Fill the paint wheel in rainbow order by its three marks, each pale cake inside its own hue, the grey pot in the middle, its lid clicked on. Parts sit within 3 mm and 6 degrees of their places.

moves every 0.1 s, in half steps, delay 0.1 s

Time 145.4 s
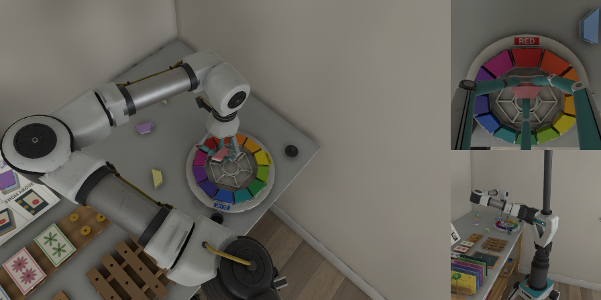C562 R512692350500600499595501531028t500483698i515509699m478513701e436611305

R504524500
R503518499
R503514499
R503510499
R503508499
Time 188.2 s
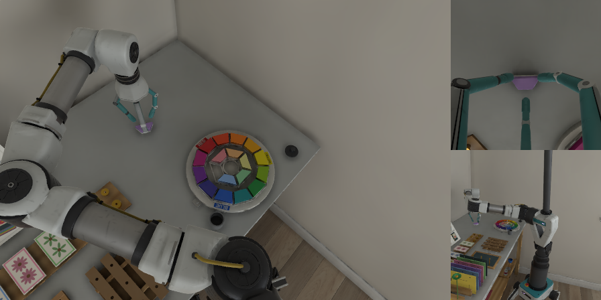C562 R451694376501600499599499483047t500469700i526515700m474515700e427622289

R503502499502498501500
hold
hold
hold
R503508499
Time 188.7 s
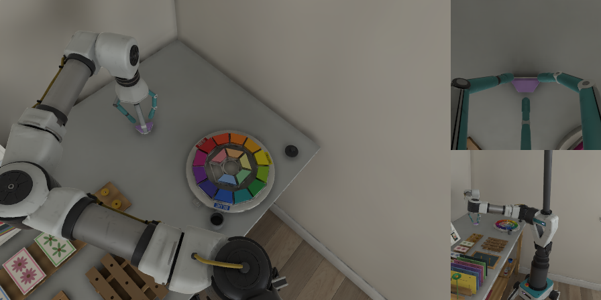C562 R451695376501600500599499485047t500469700i526515700m474515700e427623289

R504518500501502503500
R504524500
R504520500
R503512499
hold
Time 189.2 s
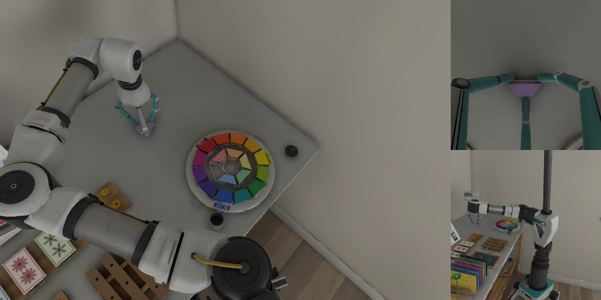C562 R451699376499600500599501484047t500469700i526515700m474515700e427625289

hold
hold
Rt500506500i496497500m505497500
hold
Rt500506500i496497500m505497500
Rt500506499i495498500m505497500
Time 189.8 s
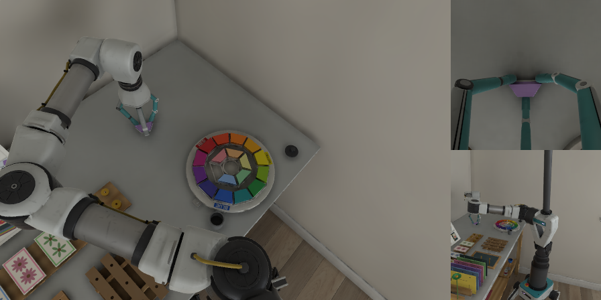C562 R451700376500600500599501484037t500475700i522512700m478512700e427625289

Ri495498500m505497500
Rt500506499i495498500m506497499
Rt500506499i494498499m507496498
Rt500506499i493498498
Ri492499498m507495498
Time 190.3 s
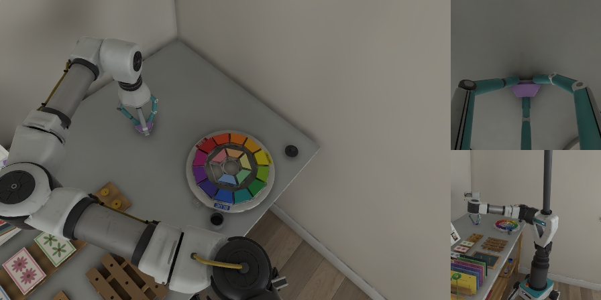C562 R451700376500600500599501484030t500480700i519510700m479513701e427625289

hold
Rt500502499i493501498m507494498
hold
hold
hold
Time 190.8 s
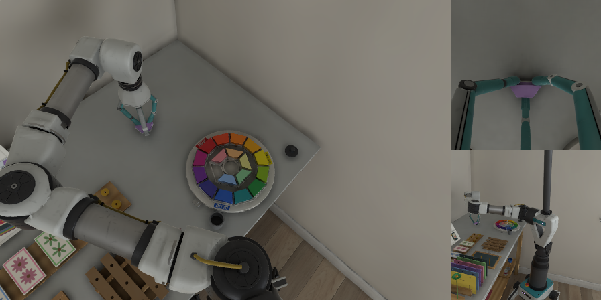C562 R451700376500600500599501484029t500481699i516510699m478512701e427625289

R501484498500498500500
R505466496498496499500
R517442489498480499500
R536430477500460500500e504462497
R568434456500438500500
